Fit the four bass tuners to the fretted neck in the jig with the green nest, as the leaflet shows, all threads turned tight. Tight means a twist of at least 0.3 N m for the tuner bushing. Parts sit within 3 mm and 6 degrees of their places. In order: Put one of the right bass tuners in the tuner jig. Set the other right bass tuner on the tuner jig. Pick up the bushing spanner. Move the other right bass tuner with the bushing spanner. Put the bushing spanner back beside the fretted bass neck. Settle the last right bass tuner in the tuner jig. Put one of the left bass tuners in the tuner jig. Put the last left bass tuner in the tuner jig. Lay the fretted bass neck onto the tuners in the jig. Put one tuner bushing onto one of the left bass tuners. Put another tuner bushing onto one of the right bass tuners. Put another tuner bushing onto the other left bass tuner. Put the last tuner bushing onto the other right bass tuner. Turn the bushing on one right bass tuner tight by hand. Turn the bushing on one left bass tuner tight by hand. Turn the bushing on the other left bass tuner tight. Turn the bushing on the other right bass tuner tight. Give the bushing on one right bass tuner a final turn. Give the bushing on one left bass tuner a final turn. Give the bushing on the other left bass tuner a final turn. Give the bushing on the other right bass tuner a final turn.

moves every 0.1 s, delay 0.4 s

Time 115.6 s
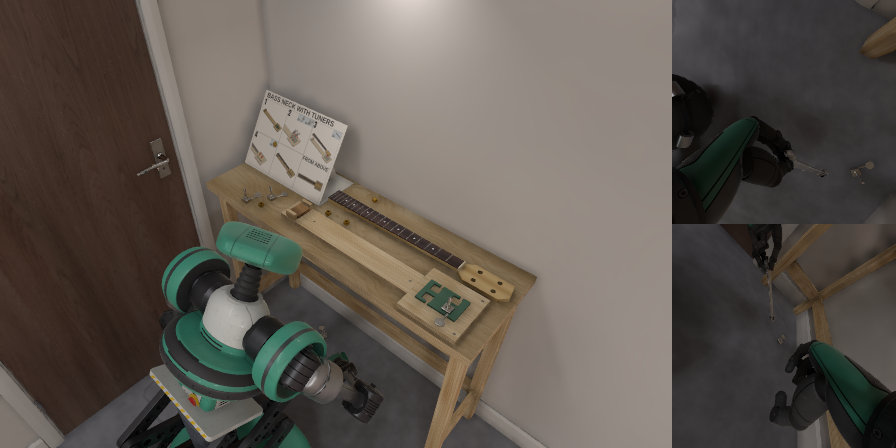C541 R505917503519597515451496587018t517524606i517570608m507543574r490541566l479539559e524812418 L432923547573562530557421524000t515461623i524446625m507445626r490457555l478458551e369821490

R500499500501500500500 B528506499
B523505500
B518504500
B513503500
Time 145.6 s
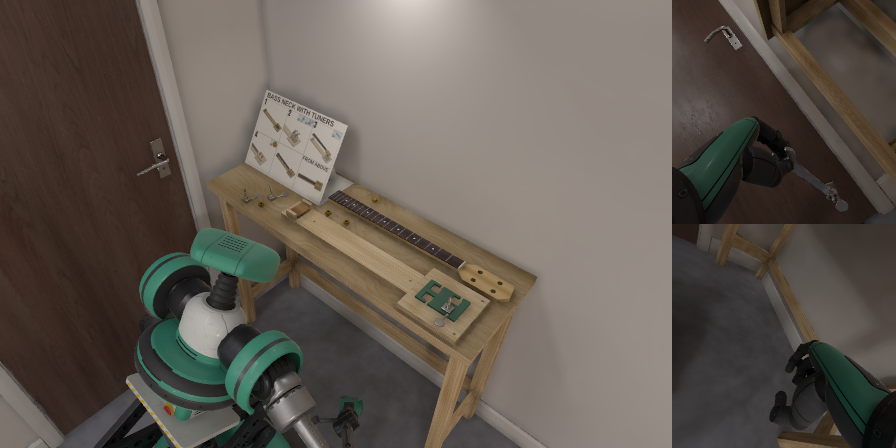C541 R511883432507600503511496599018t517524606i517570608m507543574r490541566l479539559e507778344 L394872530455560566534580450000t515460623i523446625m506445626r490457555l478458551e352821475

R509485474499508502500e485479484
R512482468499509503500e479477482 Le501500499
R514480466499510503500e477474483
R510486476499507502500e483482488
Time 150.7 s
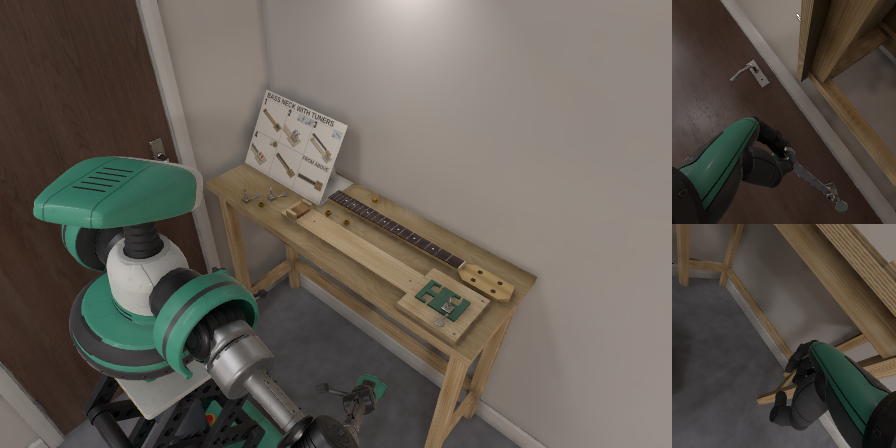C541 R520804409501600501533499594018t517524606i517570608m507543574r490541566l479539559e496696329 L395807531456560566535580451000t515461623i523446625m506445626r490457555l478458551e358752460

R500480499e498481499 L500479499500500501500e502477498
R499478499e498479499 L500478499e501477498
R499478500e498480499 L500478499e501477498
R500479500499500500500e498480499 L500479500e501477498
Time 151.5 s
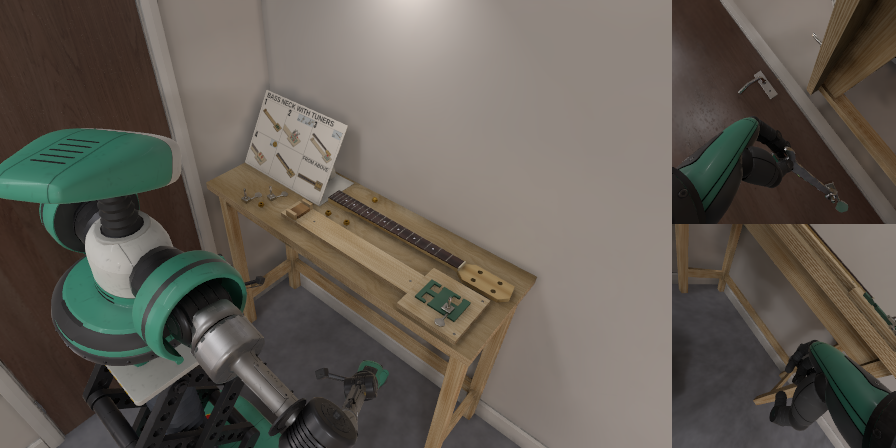C541 R520787409500600501533499594018t517524606i517570608m507543574r490541566l479539559e494681328 L394790531455560566534580451000t515461623i523446625m506445626r490457555l478458551e360734459

R499479500e499480500 L499479499e501477499
R500479500e498480500 L499479500e502477499
R499481499e498482500 L500481500e503477499
R500484500e498484501 L500484500e505477499
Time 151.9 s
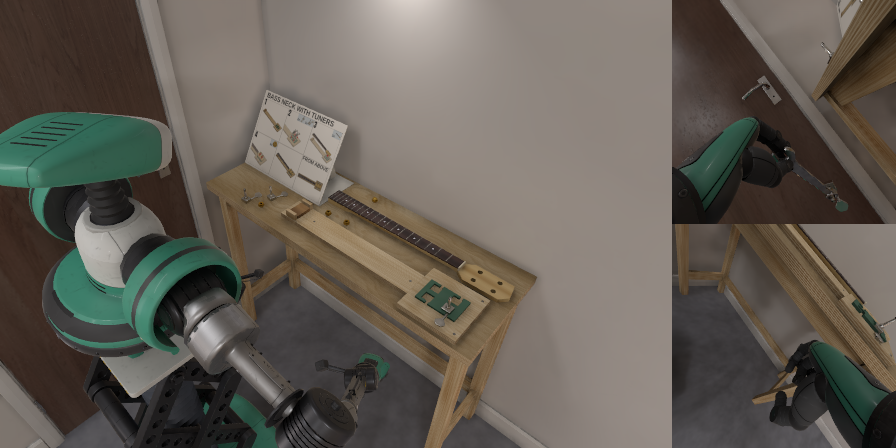C541 R520780409500600500533500594018t517524606i517570608m507543574r490541566l479539559e494673328 L394783531455560566534580451000t515461623i523446625m506445626r490457555l478458551e360725458

R500488500e499488501 L500487500e505481499
R500491500e499491501 L500490500e503487499
L501494499500500501500e501494499
R500498500
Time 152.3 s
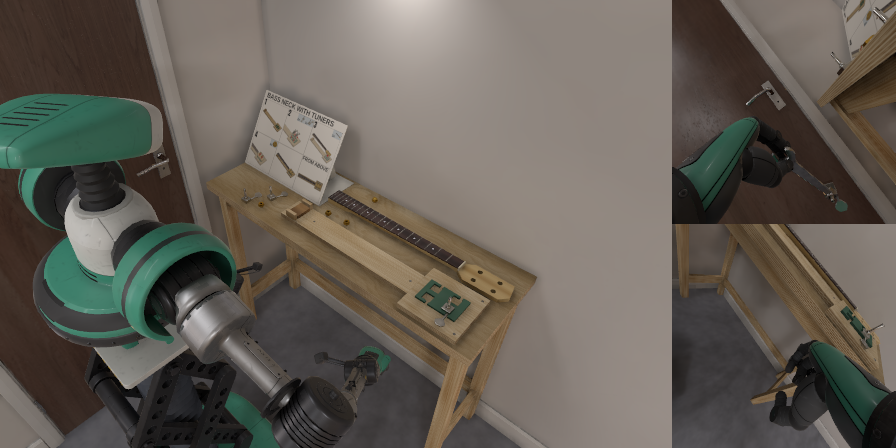C541 R520772409500600500533500594018t517524606i517570608m507543574r490541566l479539559e493665328 L394775531455560566534580451000t515461623i523446625m506445626r490457555l478458551e362716458

hold
hold
hold
hold
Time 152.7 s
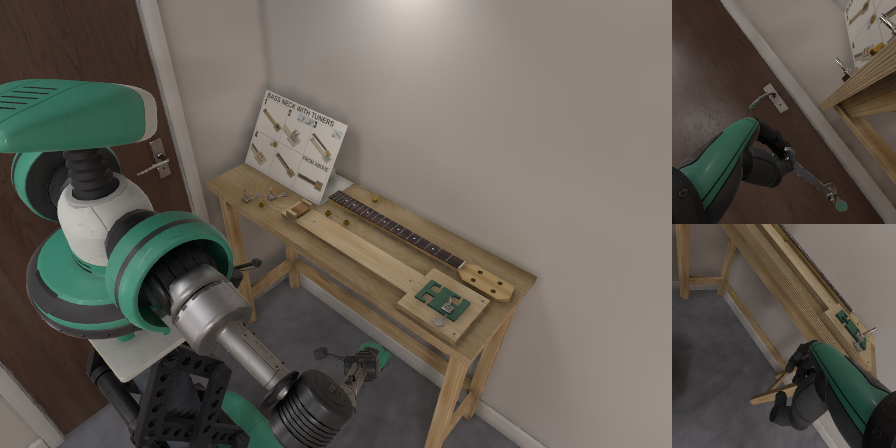C541 R520770409500600500533500594018t517524606i517570608m507543574r490541566l479539559e493663328 L394772530455560566534580450000t515461623i523446625m506445626r490457555l478458551e363712457

L500499500
hold
hold
hold
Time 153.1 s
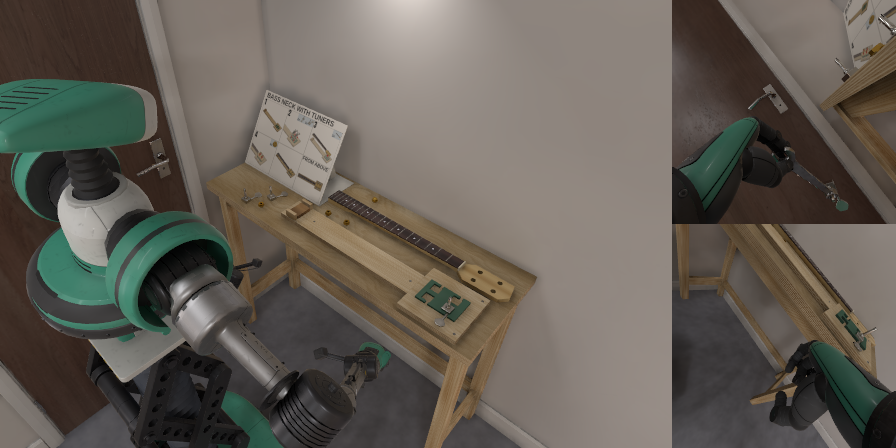C541 R520770409500600500533500594018t517524606i517570608m507543574r490541566l479539559e493663328 L394772530455560566534580450000t515461623i523446625m506445626r490457555l478458551e363713457

hold
hold
R502488501500501500500 L501483503500500500500
R504477502500502500500 L502467507500499500500
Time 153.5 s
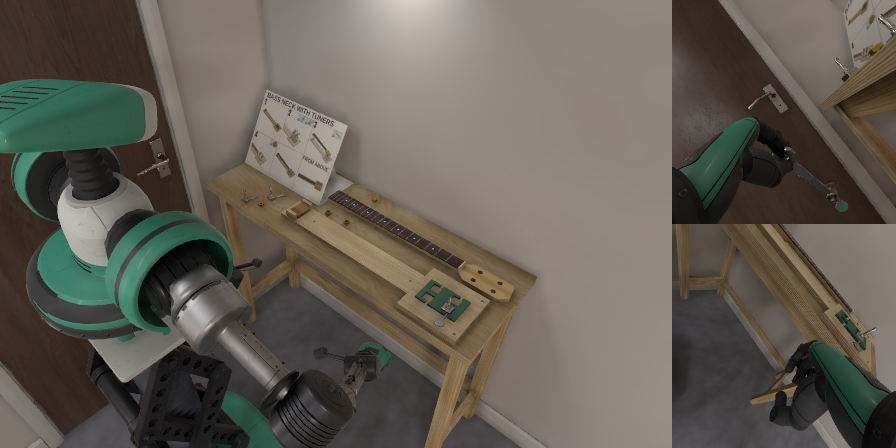C541 R520770409500600500533500594018t517524606i517570608m507543574r490541566l479539559e493663328 L394773530455560566534580450000t515461623i523446625m506445626r490457555l478458551e363713457

R505471503500502500500 L503458509500498500500
R505472503500502500500 L503459509
R505472503500502501500 L503460509500499500500
R505473503500503501500 L503459509501499500500
R505472503500503500500 L503460509501498500500
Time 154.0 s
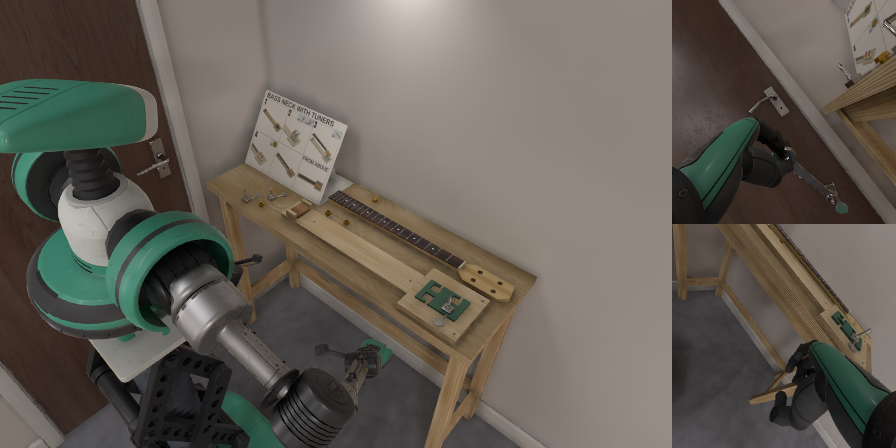C541 R521763409500600500535500594018t517524606i517570608m507543574r490541566l479539559e494658327 L395762533454561565535579450000t515461623i523446625m506445626r490457555l478458551e357713457

R505473503500503500500 L503460509
R505472503500502500500 L503459509500498500500
R505472503500502500500 L503459509
R505472502500502500500 L504459509
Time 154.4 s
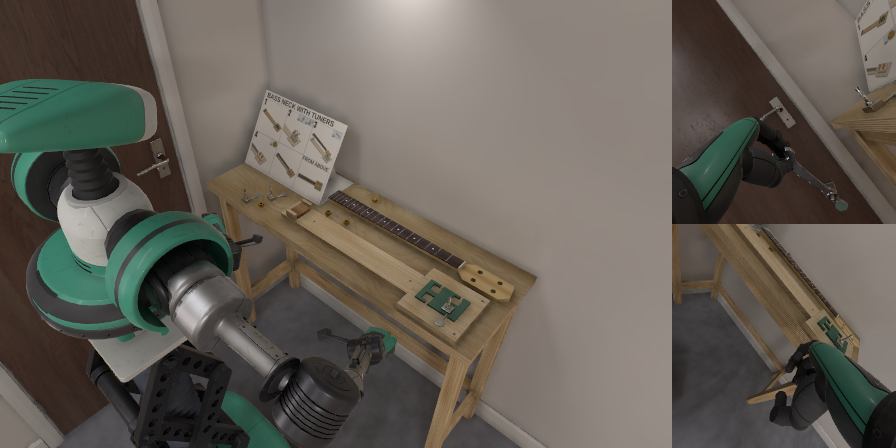C541 R523752411500600500539500592018t517524606i517570608m507543574r490541566l479539559e495649327 L396746536454561564536579450000t515461623i523446625m506445626r490457555l478458551e353712459

R505473502500503501500 L504460508501499500500e506500500
R505473503 L504459509501498500500e509501500
R505473503500502500500 L504460508500498500500
R505473503500502500500 L503459509
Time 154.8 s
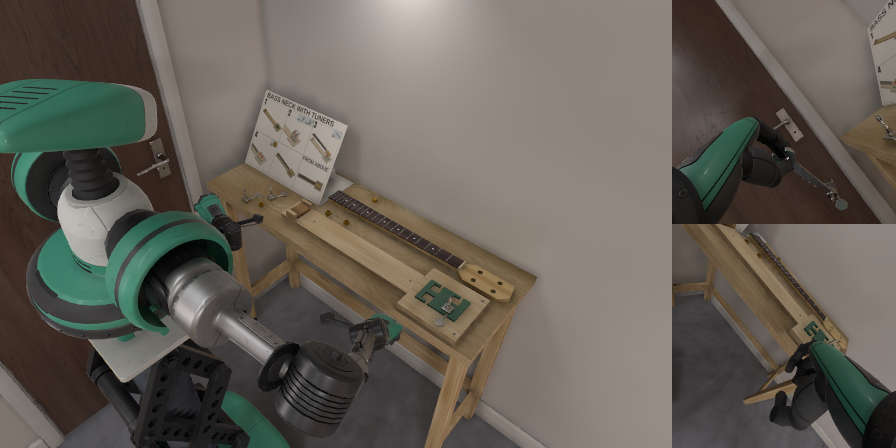C541 R525742412500600500541500591018t517524606i517570608m507543574r490541566l479539559e496639327 L397732539453562563537578450000t515461623i523446625m506445626r490457555l478458551e352712461

R505472503500503500500 L503460509500499501500
R505472503500503500500 L503459509501498500500
R505472502499503500500 L504460509501498500500
R505473502 L504460509
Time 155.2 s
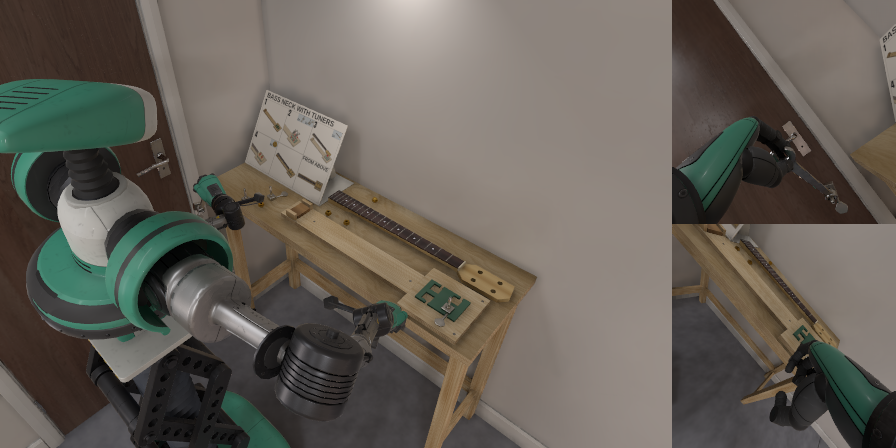C541 R528730413500600500545500589018t517524606i517570608m507543574r490541566l479539559e496630328 L399714543452563561539578451000t515461623i523446625m506445626r490457555l478458551e355712463

R505473503500502500500 L503459509500499500500
R505473503500503500500 L503459508500498500500e514493518
R505474503 L503462507
R503483501 L502475505
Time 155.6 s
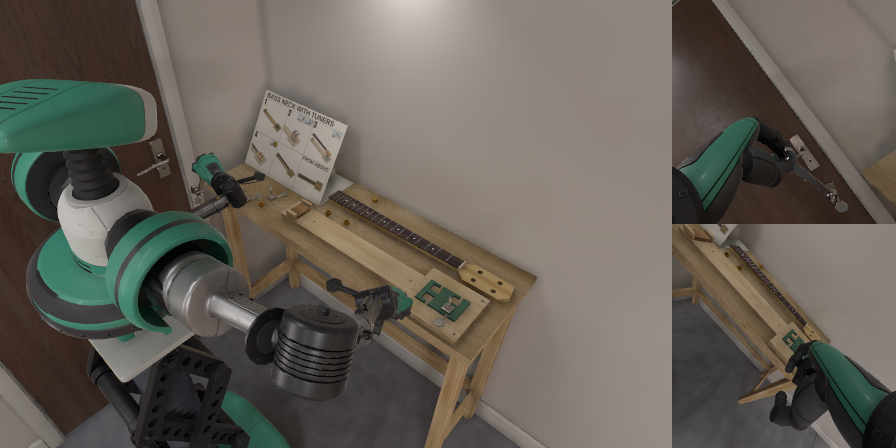C541 R530719414500600499548500587018t517524606i517570608m507543574r490541566l479539559e494620329 L400698547451563560540578452000t515461623i523446625m506445626r490457555l478458551e360711468

hold
hold
R500500500
hold
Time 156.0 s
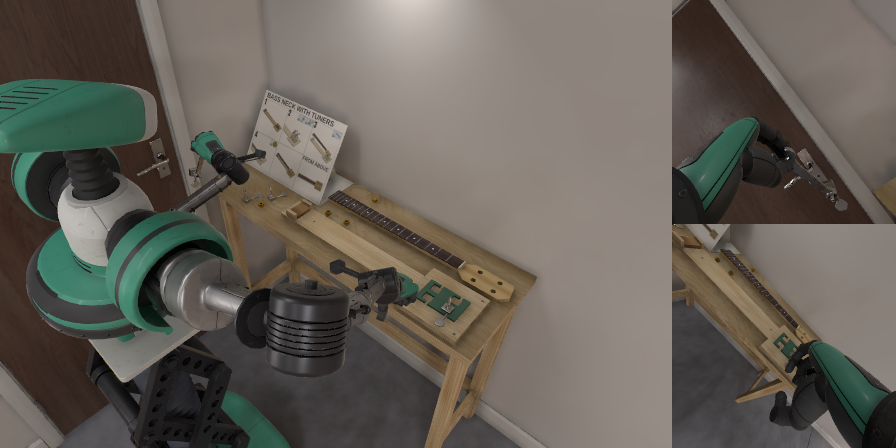C541 R532710415500600499551500586018t517524606i517570608m507543574r490541566l479539559e492612331 L401685549450563559541577452000t515461623i523446625m506445626r490457555l478458551e366708474

hold
L500499500
hold
B500499500
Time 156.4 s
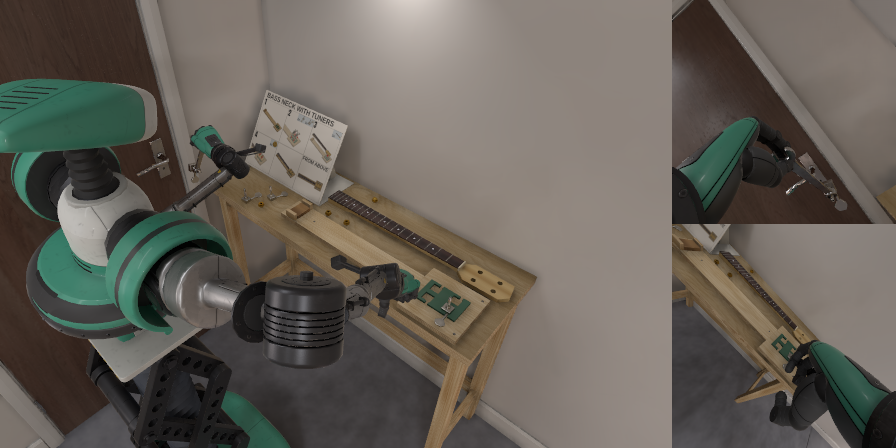C541 R532709415500600499551500586018t517524606i517570608m507543574r490541566l479539559e492612331 L401684550450563559541577452000t515461623i523446625m506445626r490457555l478458551e366708474

B502493500
B504485500
B507476501
R504502497501501501500 B510468501
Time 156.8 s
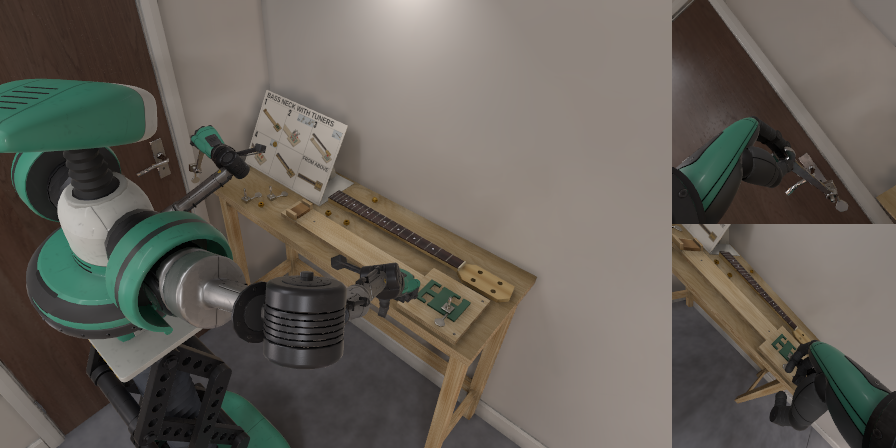C541 R532709415500600499551500586018t517524606i517570608m507543574r490541566l479539559e492612331 L401684550450563559541578452000t515461623i523446625m506445626r490457555l478458551e366708474

B513459501
B514452501
B516446502
B518441502
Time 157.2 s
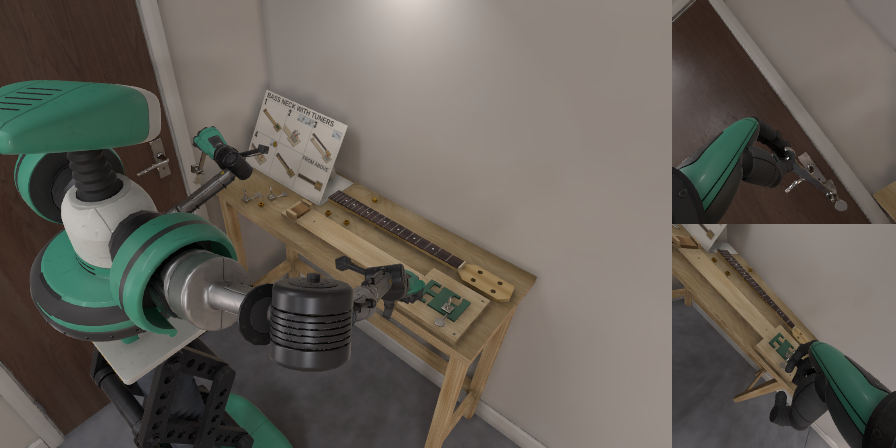C541 R539709412500600500551500586018t517524606i517570608m507543574r490541566l479539559e501612327 L408684546450563559542577452000t515461623i523446625m506445626r490457555l478458551e373708470

B519437501
R502501500 B520434501
B521431502
B521430502
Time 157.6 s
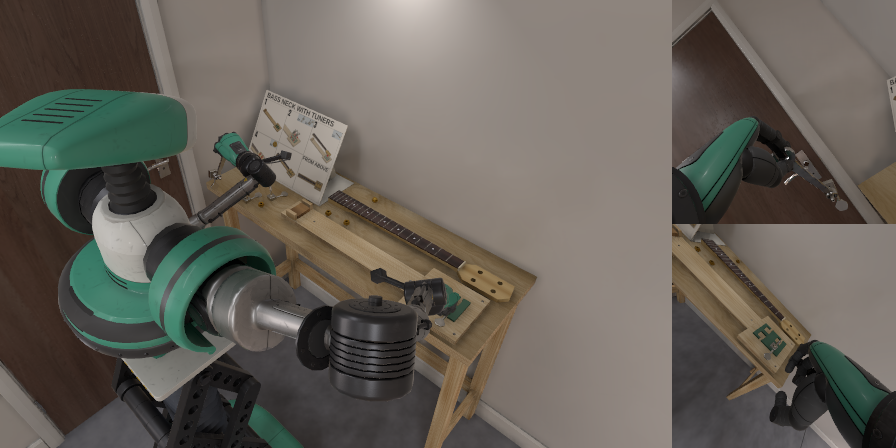C541 R556709403500600500551500586018t517524606i517570608m507543574r490541566l479539559e521612317 L425684538450563559542577452000t515461623i523446625m506445626r490457555l478458551e393708460

B521430502
B521432501
B520434502
B518438502
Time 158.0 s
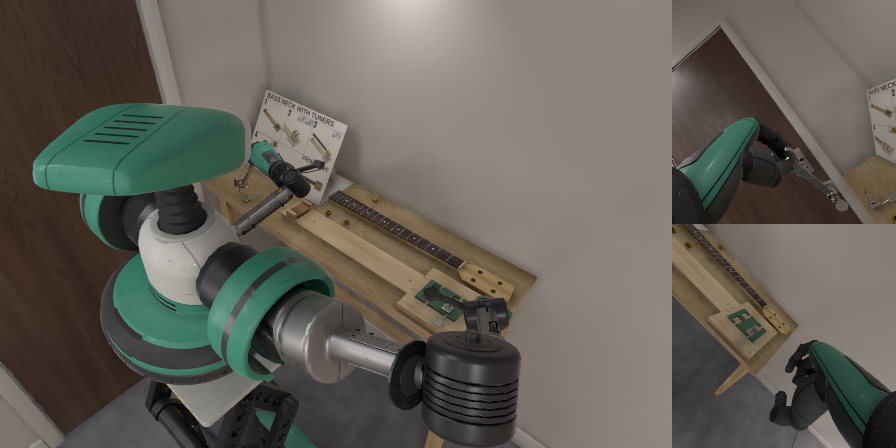C541 R585709390500600500551500586018t517524606i517570608m507543574r490541566l479539559e547612305 L453684524449563558542578453000t515461623i523446625m506445626r490457555l478458551e418708448

B517443502
B515449501
B513456501
B511463501
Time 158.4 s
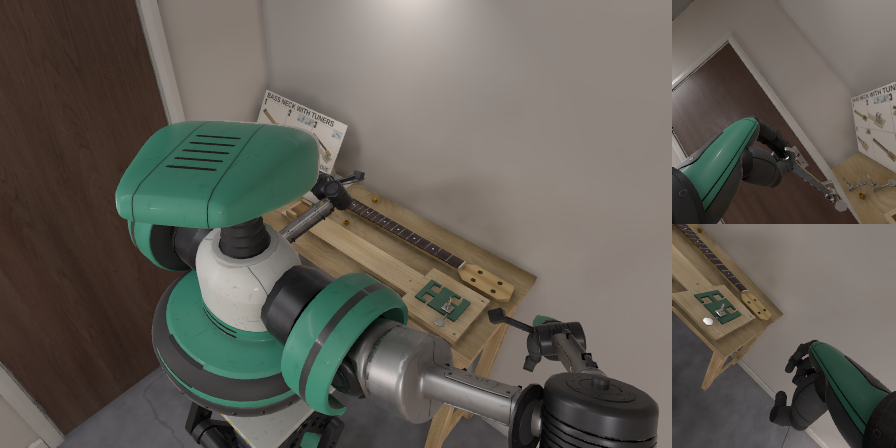C541 R611709379499600500550500587018t517524606i517570608m507543574r490541566l479539559e572612294 L478684511449563558542578453000t515461623i523446625m506445626r490457555l478458551e443708435

B509471500
B506480500
B503489500
hold
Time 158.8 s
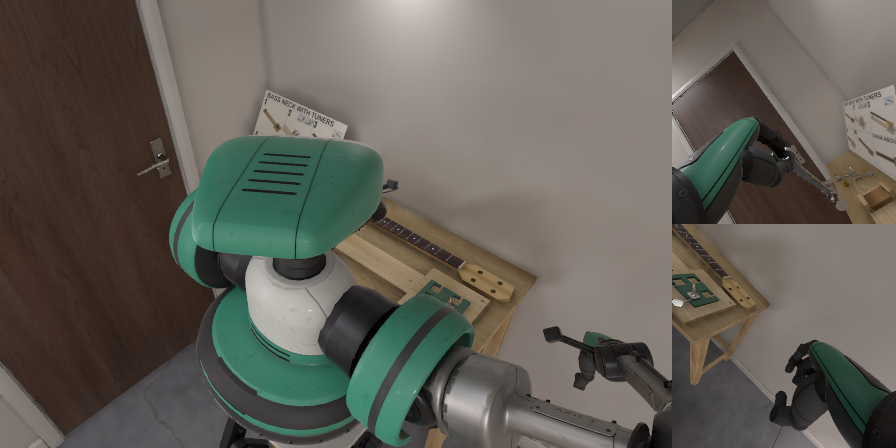C541 R627709371499600500550500587018t517524606i517570608m507543574r490541566l479539559e590612286 L494684503448563558542578453000t515461623i523446625m506445626r490457555l478458551e460708427

hold
hold
hold
hold
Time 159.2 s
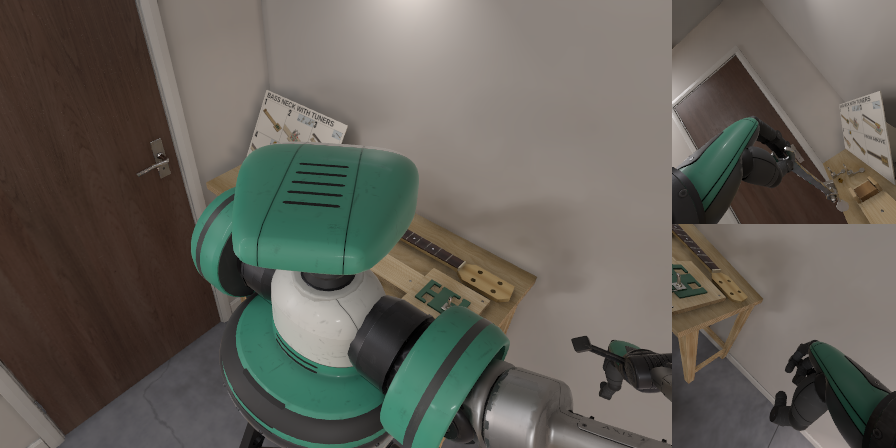C541 R634710368499600500550500587018t517524606i517570608m507543574r490541566l479539559e595612283 L501684500448563558542578453000t515461623i523446625m506445626r490457555l478458551e466708424

hold
hold
hold
hold
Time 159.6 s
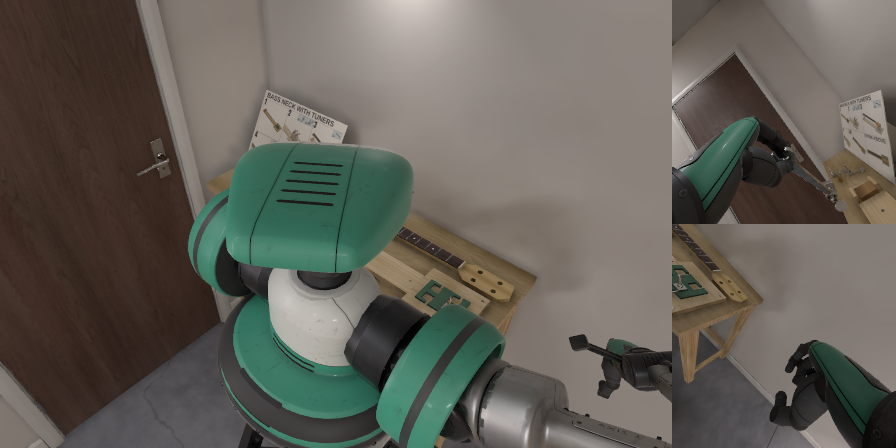C541 R633709369500600500550500587018t517524606i517570608m507543574r490541566l479539559e595612283 L499684501449563558542577453000t515461623i523446625m506445626r490457555l478458551e465708424

hold
hold
L502500500
L509506503500500500500
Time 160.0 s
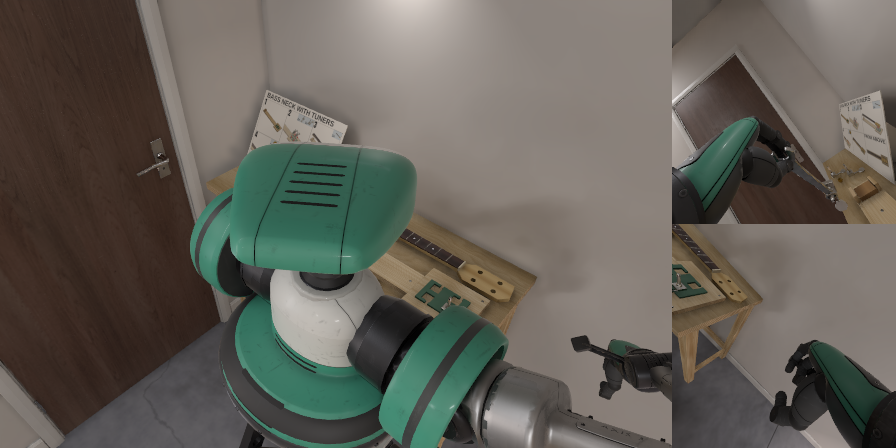C541 R633709368500600500550500587018t517524606i517570608m507543574r490541566l479539559e595612283 L500684501449563558542578453000t515461623i523446625m506445626r490457555l478458551e465708425

L516513506499500499500
L521517509498499499500
L522517509498499498500
L522517509
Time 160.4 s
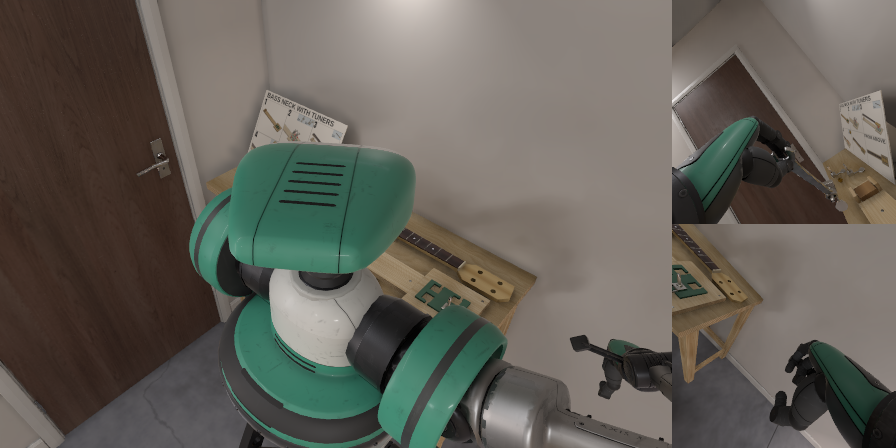C541 R633709368500600500550500587018t517524606i517570608m507543574r490541566l479539559e595612283 L500684501449563558542578453000t515461623i523446625m506445626r490457555l478458551e466708425

L520517509498500498500
L516515510497499497500
L510511511496499496500
L502504512495499495500
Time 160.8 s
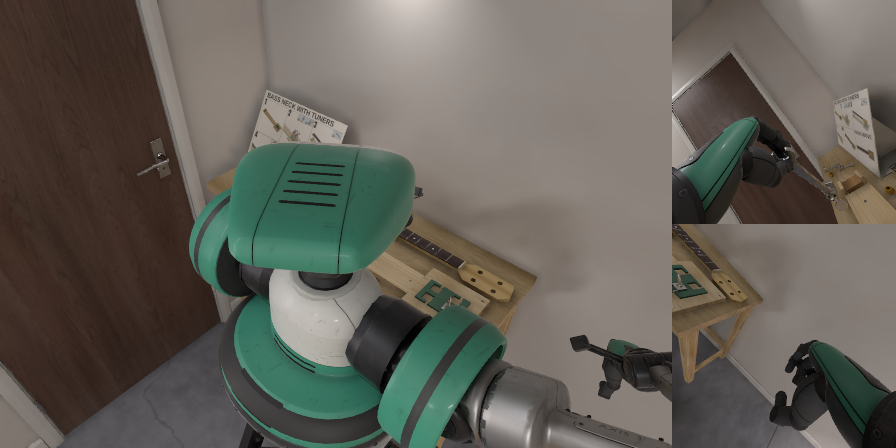C541 R633709369500600500550500587018t517524606i517570608m507543574r490541566l479539559e595612283 L508691504449566556545575452000t515461623i523446625m506445626r490457555l478458551e474706425

L494499513494498494500
L489496514494498494500
L488495514494498494500
L488495513494498494500
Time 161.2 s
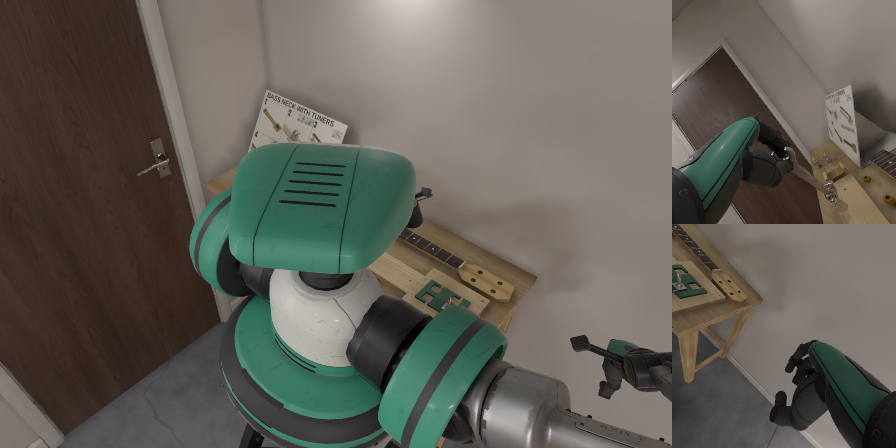C541 R633709368500600500550500587018t517524606i517570608m507543574r490541566l479539559e595612283 L514697509452570552548571449000t515461623i523446625m506445626r490457555l478458551e480704427

L489495513494497493500
L489496513494497494500
L489495513494498494500
L488496513494498494500
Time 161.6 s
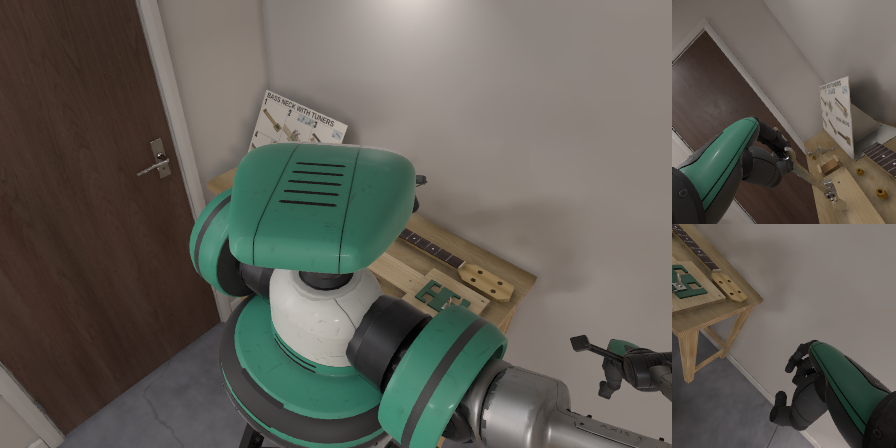C541 R633709368500600500550500587018t517524606i517570608m507543574r490541566l479539559e595612283 L510697514457579544556561444000t515461623i523446625m506445626r490457555l478458551e481702429

L487496513494497493500
L486498513494497494500
L486498513495497494500
L485499513495497493500
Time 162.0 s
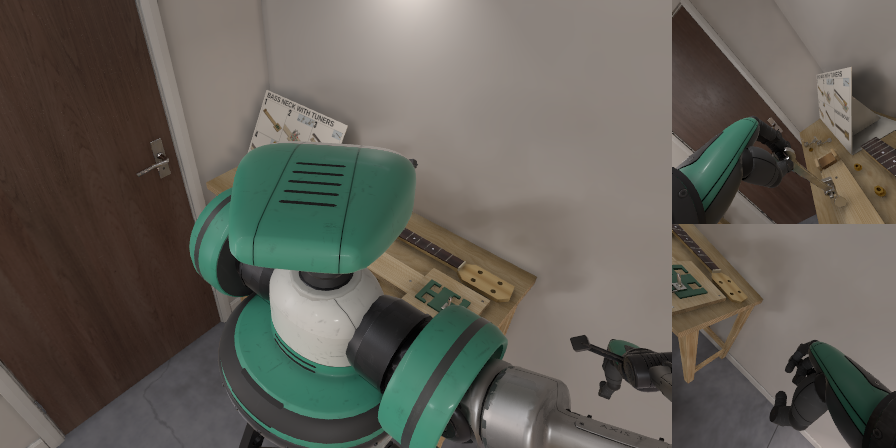C541 R633709368500600500550500587018t517524606i517570608m507543574r490541566l479539559e595612283 L505695520464587534564549441000t515461623i523446625m506445625r490457555l478458551e483700432

L485499513494496493500
L485501513494496494500
L485501514495497494500
L485502514495497493500
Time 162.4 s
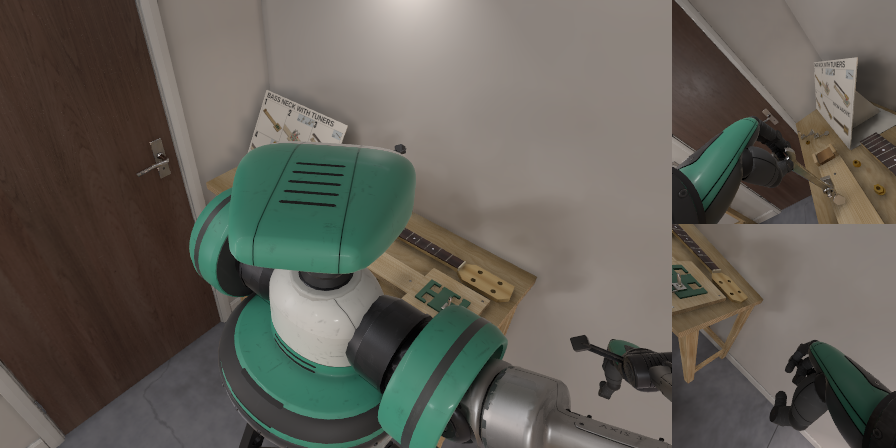C541 R633709368500600500550500587018t517524606i517570608m507543574r490541566l479539559e595612283 L500695524471592525571538440000t515461623i523446625m506445625r490457555l478458551e484697436

L485502513494497493500
L485503513494496493500
L484503513495496493500
L484504511496496493500
